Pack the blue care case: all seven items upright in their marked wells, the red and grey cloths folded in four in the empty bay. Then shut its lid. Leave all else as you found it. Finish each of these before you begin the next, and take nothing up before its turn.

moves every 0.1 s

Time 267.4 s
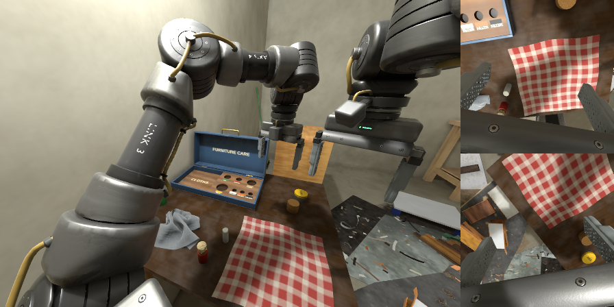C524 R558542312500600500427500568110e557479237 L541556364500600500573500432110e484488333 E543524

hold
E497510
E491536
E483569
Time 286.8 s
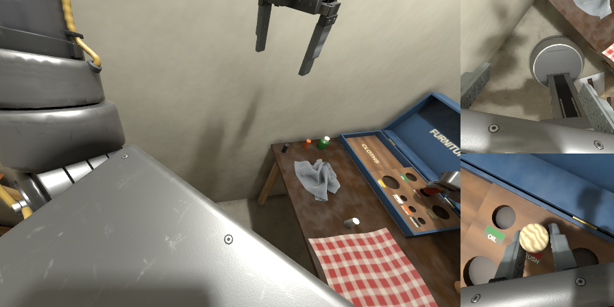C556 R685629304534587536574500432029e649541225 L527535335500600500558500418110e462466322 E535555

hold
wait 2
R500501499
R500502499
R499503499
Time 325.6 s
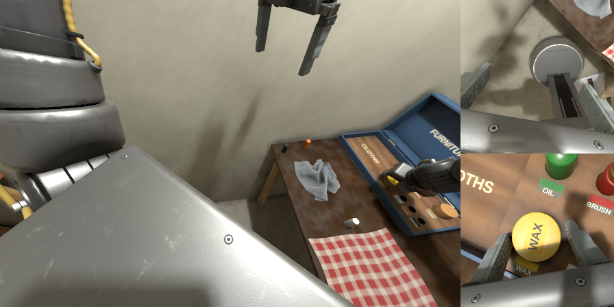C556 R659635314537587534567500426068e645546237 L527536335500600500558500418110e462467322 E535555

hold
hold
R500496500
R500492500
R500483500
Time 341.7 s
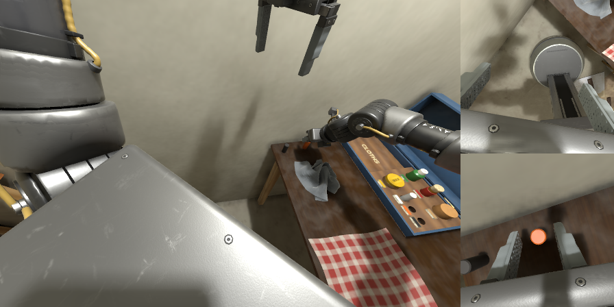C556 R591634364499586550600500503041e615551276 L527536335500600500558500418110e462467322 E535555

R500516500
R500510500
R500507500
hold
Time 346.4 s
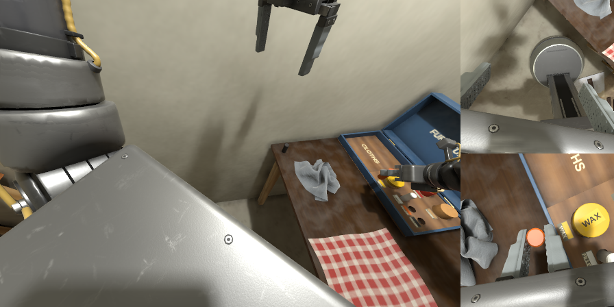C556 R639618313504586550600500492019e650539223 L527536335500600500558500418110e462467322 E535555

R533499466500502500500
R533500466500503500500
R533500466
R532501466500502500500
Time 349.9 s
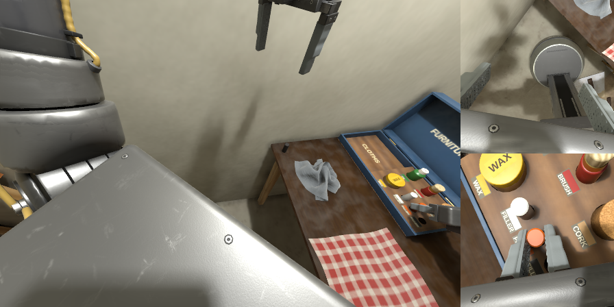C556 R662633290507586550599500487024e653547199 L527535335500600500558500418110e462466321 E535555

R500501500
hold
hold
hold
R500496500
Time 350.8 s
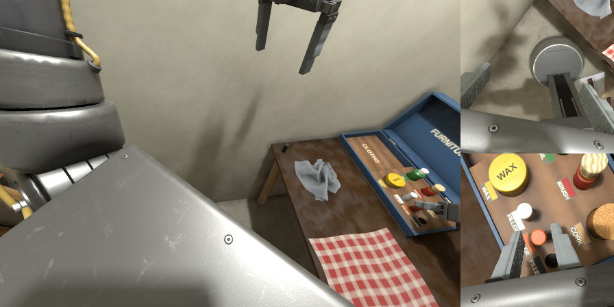C556 R662626290507586550599500487034e653544197 L527535335500600500558500418110e462466321 E535555

R484468510500499500500
R474478519500498500500
R465491525500498500503e499490527
R460500529500497500500
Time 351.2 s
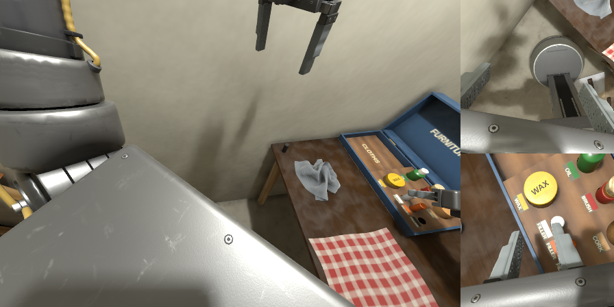C556 R651619298506586550599500489037e653540203 L527535335500600500558500418110e462467322 E535555

R459501530500497500500
R459502528
R460500528500498501500
R460500528500497500500
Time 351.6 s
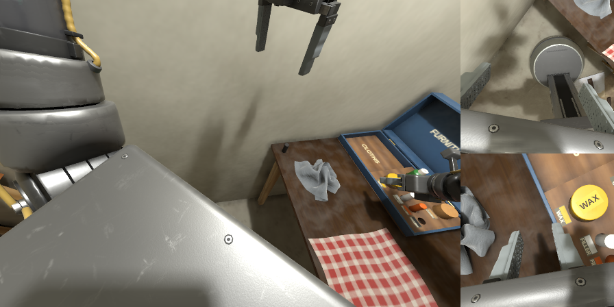C556 R635619309504586550600500492037e651539217 L527535335500600500558500418110e462466322 E535555

R460500528500497500500
R459501529500497500500e489496539
R459501529500497500503
R460501528500497500500
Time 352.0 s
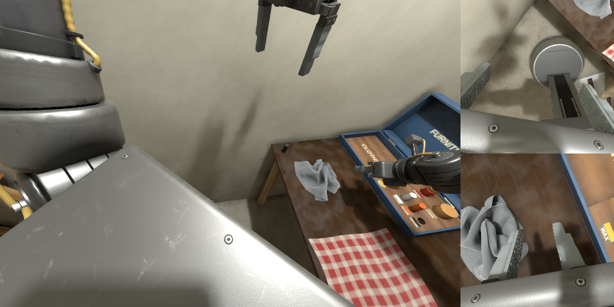C556 R619620320502587550600500496040e647538233 L527536335500600500558500418110e462467322 E535555

R460500528500497500500
R460500528
R460500528500498500500
R459500529500497500500e476499539
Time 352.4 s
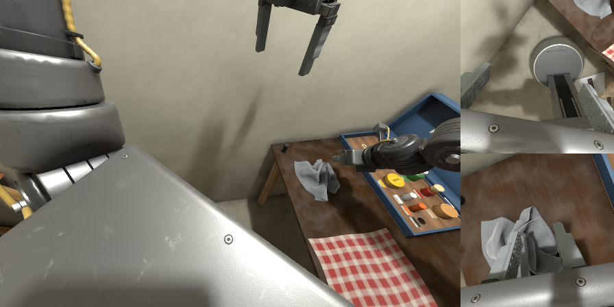C556 R603620331500587550600500500040e639539248 L527536335500600500558500418110e462466322 E535555

R460500529500497500500e474498538
R460501528500497500500e473500536
R460501527500497500503e472501534
R460501527500497500500e471502532
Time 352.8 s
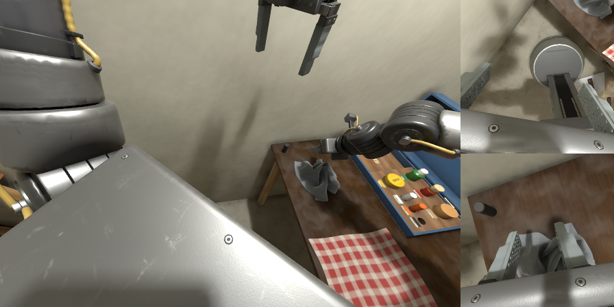C556 R588621342498587550600500504043e629539263 L527535335500600500558500418110e462466322 E535555

R460500528501497500500e469501531
R459500529
R461500527500498500500
R466500523500498500500
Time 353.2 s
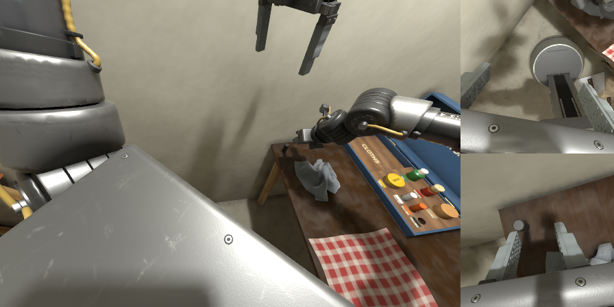C556 R572621353497587550600500507043e616539275 L527535335500600500558500418110e463466322 E535555

R473500519500498500500
R482500513
R489500508
R496500503501499500500
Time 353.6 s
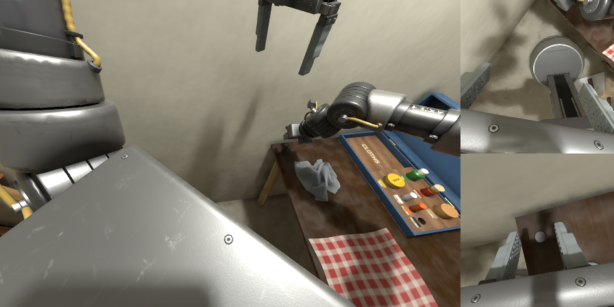C556 R565621358496587550600500508043e608540281 L527535335500600500558500418110e462466322 E535555

hold
hold
R500500500
hold
R499501500
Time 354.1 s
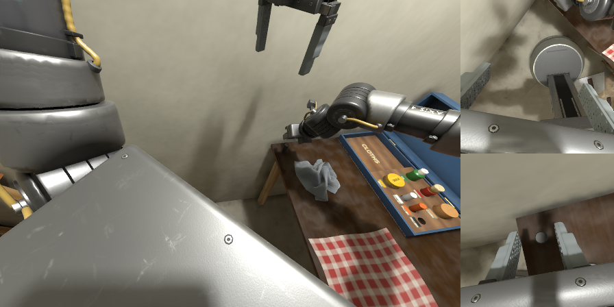C556 R565621358496586550600500509043e608540281 L527535335500600500558500418110e462466322 E535555

R500503500
R500506499
R500510499
R500516499
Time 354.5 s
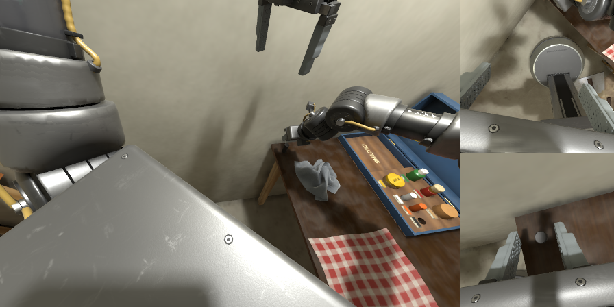C556 R565624358496586550600500509043e608542281 L527535335500600500558500418110e462466322 E535555

R500521500
R500524500500500501497
R500524500
R500523499
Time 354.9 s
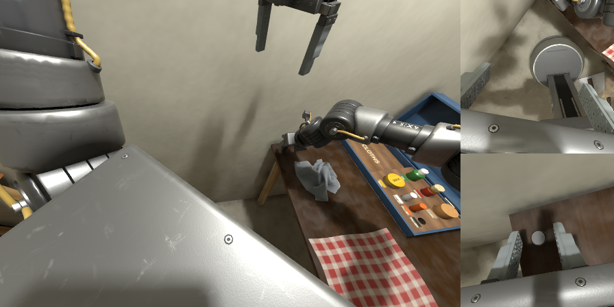C556 R565633358495586550600501509040e608548281 L527535335500600500558500418110e462466322 E535555

R500519499
R499514499
R500509500
hold
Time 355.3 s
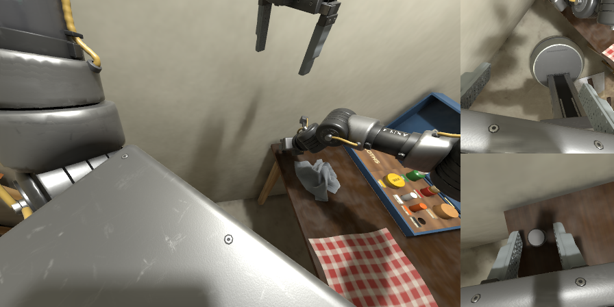C556 R565638358495586550600501509040e607553281 L527535335500600500558500418110e462466322 E535555

hold
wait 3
R500500500499500500496
hold
R500500500500500500496
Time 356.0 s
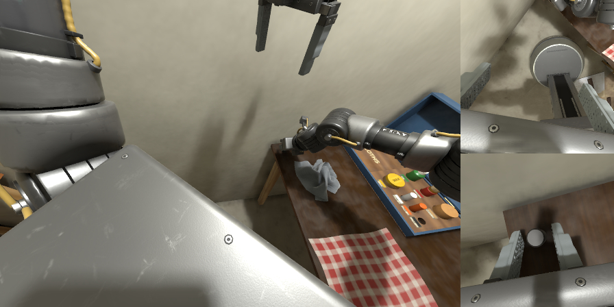C556 R565638358495587549600501509036e607553282 L527535335500600500558500418110e462466322 E535555

R500500500500500500496
R500500499500500500496
R500500499500500500496
R499500500500500500496
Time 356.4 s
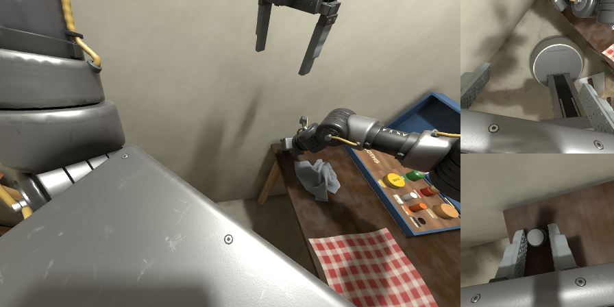C556 R565638358495587550600501509028e607553282 L527535335500600500558500418110e462466322 E535555

R500500500500500500496
R500500500500500500496
R500500500500500500496
R500500500500500500496
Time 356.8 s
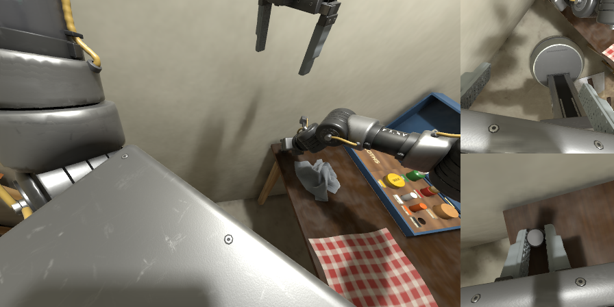C556 R565638358495587550600501509020e607553282 L527535335500600500558500418110e462466322 E535555

R500500500500500500496
hold
R500500500500500500496
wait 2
R500496499500500500505
R500491499
R500482499
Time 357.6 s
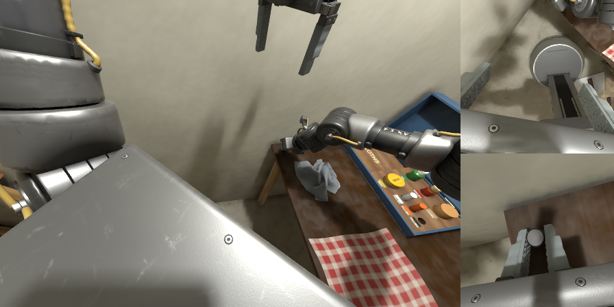C556 R565637358495587549600501509019e607552281 L527535335500600500558500418110e462466322 E535555

R500474498
R501463497
R503458494e506467495
R513463486500501500500
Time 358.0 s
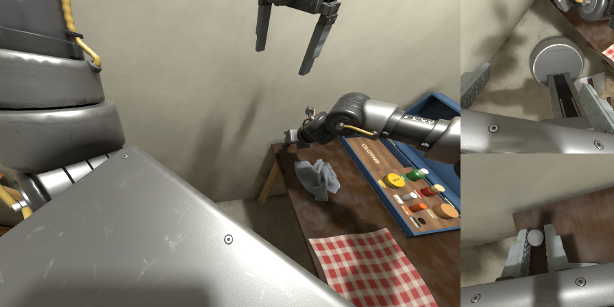C556 R566624357495587550600501509019e609543280 L527535335500600500558500418110e462466322 E535555

R525475478500502499500
R535487472500502500500
R539495470500502500500
R540499469500503500500
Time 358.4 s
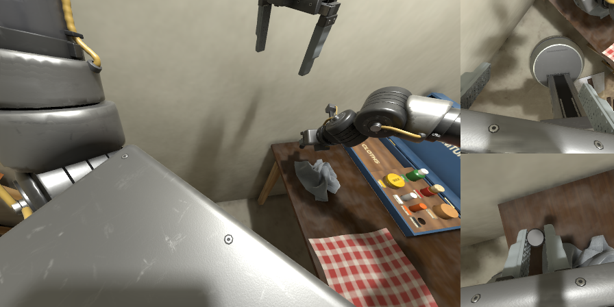C556 R577617347497586550600500506019e621537271 L527535335500600500558500418110e462467322 E535555

R539500470
R539500470499502500500
R539500470499503500500e529497464
R539500469500503500500e526496464
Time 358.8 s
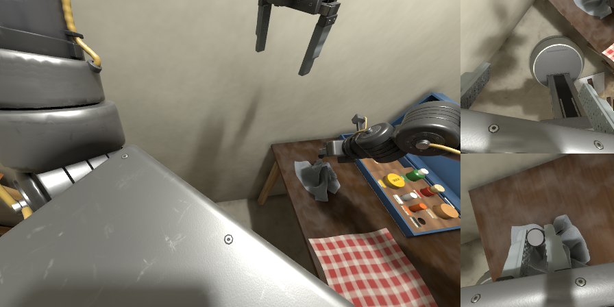C556 R591617336498587550600500503019e633537257 L527535335500600500558500418110e462466322 E535555

R538500470500503500500
R538500469
R538500470500502500500
R539500469500503500500
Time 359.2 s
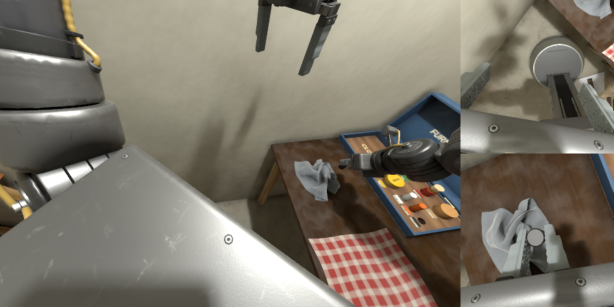C556 R608617323500586550600500500019e643537241 L527535335500600500558500418110e462467322 E535555

R539500469500503500500
R539499469500503500500
R538499470e512499459
R539499470499502499500
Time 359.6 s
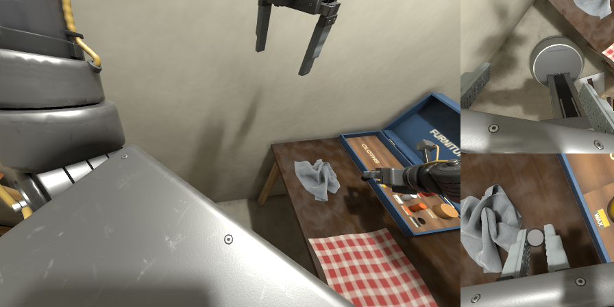C556 R623617311502586550600500496019e649538224 L527535335500600500558500418110e462467322 E535555

R538499471500503499500
R539500470500503500500
R539500469500503500500
R539500469500503500500
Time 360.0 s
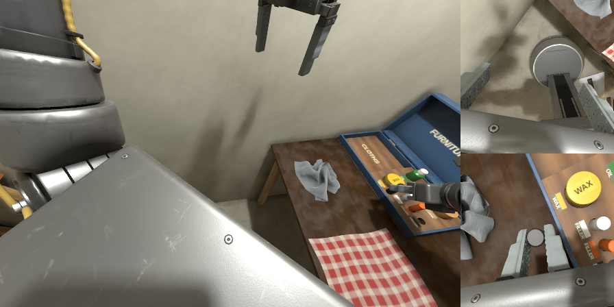C556 R639617299504586550600500492019e652539207 L527536335500600500558500418110e462467322 E535555

R539500470500503500500
R538500470500503500500
R538500470e498500469
R536506471499502499500e498503471
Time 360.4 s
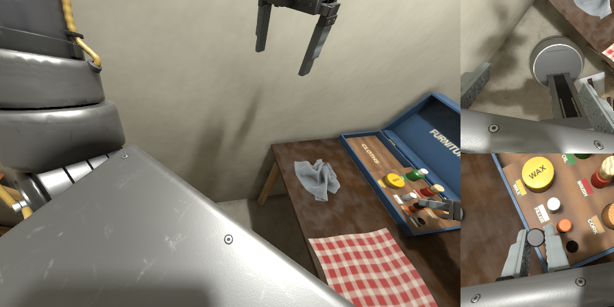C556 R654617287506587550599500489019e652541193 L527536335500600500558500418110e462467322 E535555

R533512475500502499500e498507477
R521521484500502500500e499510488
R510525493500501500500
R502521498
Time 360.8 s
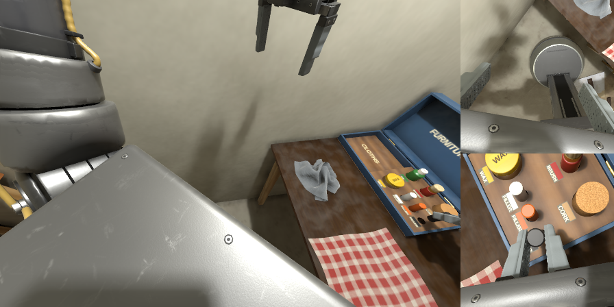C556 R663624280507587550599500487019e652544187 L527535335500600500558500418110e462467322 E535555

R500514500
hold
R499502500
hold
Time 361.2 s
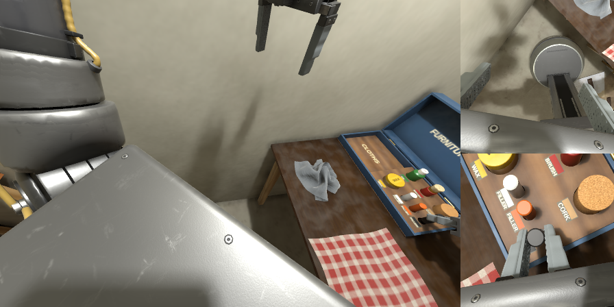C556 R663628280507587550599500487019e652545188 L527535335500600500558500418110e462466322 E535555

hold
hold
R500501500
R500503500
R500504500
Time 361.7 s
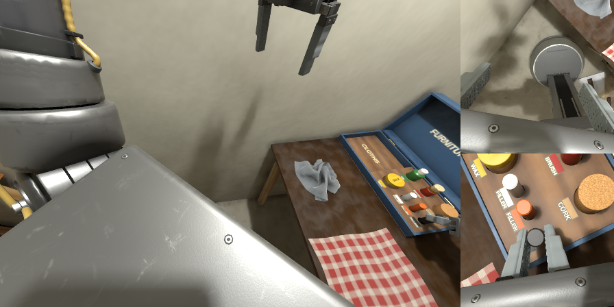C556 R663629280507587550599500487019e652546188 L527535335500600500558500418110e462466322 E535555

R500504500
R500505500
R500505500
R500505500
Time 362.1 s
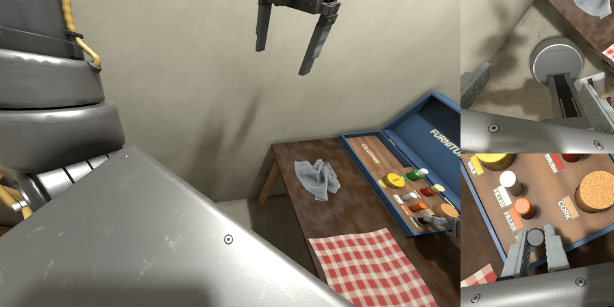C556 R663631280507587550599500487019e652546188 L527535335500600500558500418110e462466322 E535555

R500504500
R499505500
R499505500
R500505500
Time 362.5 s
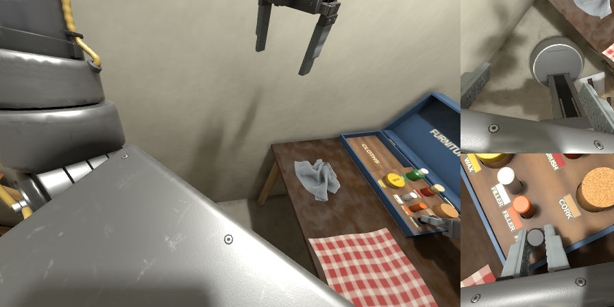C556 R663633280507587549599500487019e652547188 L527535335500600500558500418110e462466322 E535555

R500504500
R500504500
hold
R500502500
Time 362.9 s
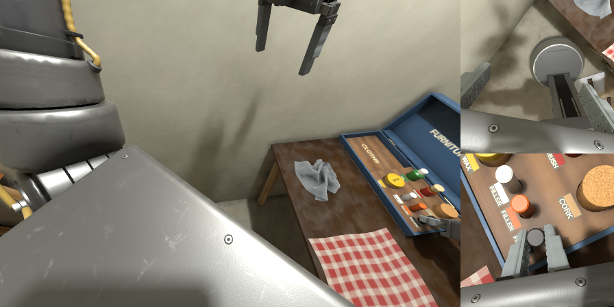C556 R663634280507586550599499487019e652548189 L527535335500600500558500418110e463466322 E535555

hold
hold
R500502500500500500515
hold
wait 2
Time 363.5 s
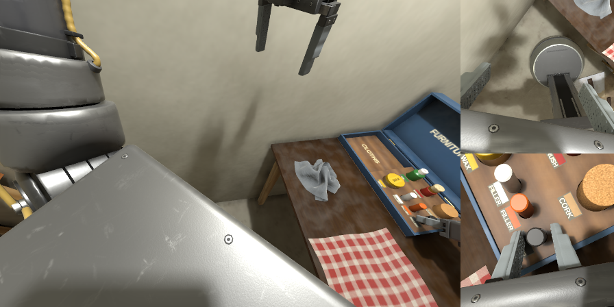C556 R663634280507586550599500487034e652548189 L527535335500600500558500418110e462466322 E535555

hold
hold
hold
hold
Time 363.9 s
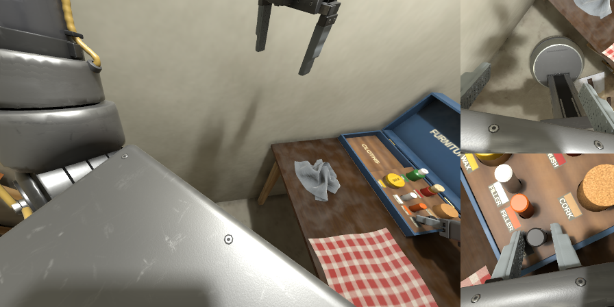C556 R663634280507586550599500487034e652548189 L527535335500600500558500418110e462466322 E535555

R500496500
R500491500
R499483500
R499476499500500500504
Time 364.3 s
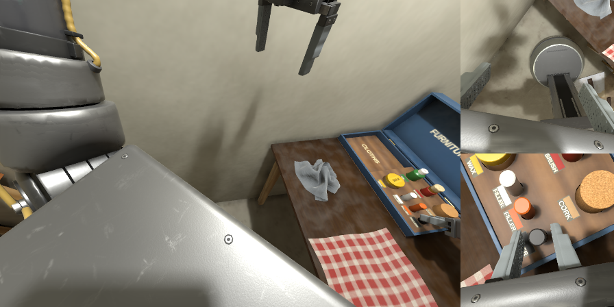C556 R663630280507586550599500487034e652547188 L527535335500600500558500418110e462466322 E535555

R496467497
R492462494500500500508
R489466491
R487474490
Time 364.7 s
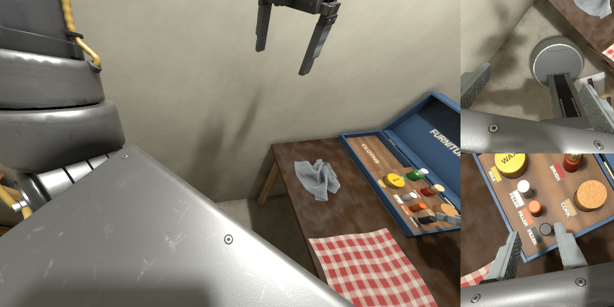C556 R660616277507586550599499486042e651542183 L527535335500600500558500418110e462466322 E535555

R490483492
R494490495
R497496498e499494499
R499499499499500500503e500495501
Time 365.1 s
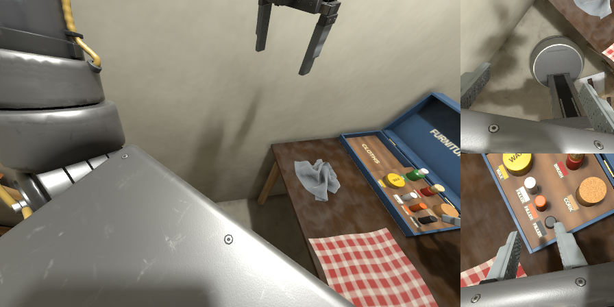C556 R658613275507586550599499486042e650540180 L527535335500600500558500418110e462466322 E535555

hold
R500500500500500500500
hold
hold
hold
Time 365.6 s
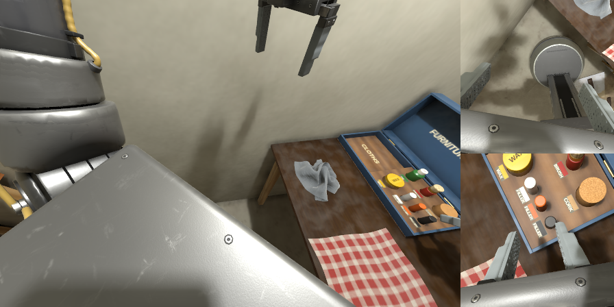C556 R658613275507587550599499486045e651540181 L527536335500600500558500418110e462467322 E535555

B500500498
B500500490
B500500479
L501500499 B500500467
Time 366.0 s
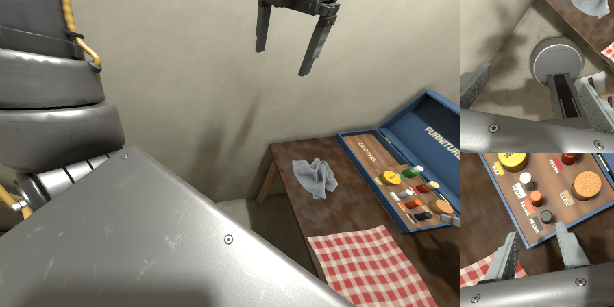C556 R658613275507587549599499486045e651540180 L527536335500600500558500418110e463467322 E535555

R501500498 B500500456
B500500448
L501499499 B500500440
R500500499 B500500433
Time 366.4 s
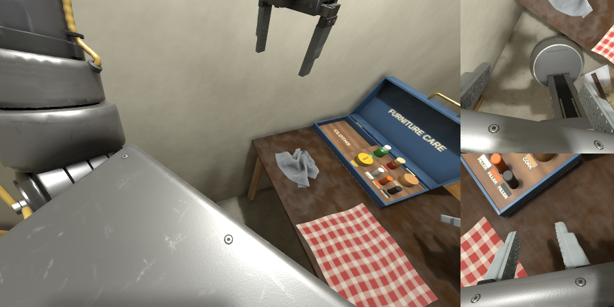C556 R658613275507587549599499486045e650541180 L527536335500600500558500418110e462467322 E535555

B500500428
R500500499 B500500423
B500500421
L500500499 B500500421
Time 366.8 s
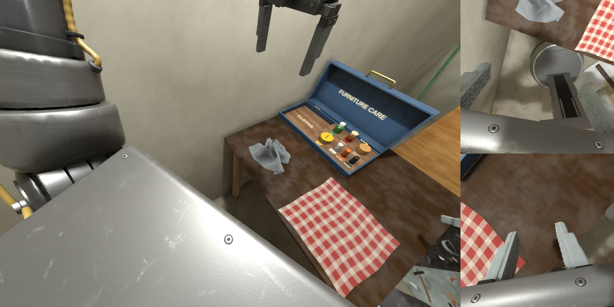C556 R658613275507587549599499486045e650541180 L527536335500600500558500418110e463467322 E535555

R499499499 B500500422
B500500425
B500500430
B500500435
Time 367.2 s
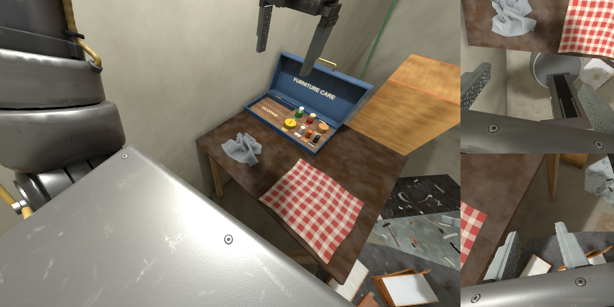C556 R658613274507587550599499486045e650541180 L528536335500600500558500418110e463467322 E535555

R500500501 B500500442
L499500501 B500500451
R499500501 B500500461
L498500501 B500500471
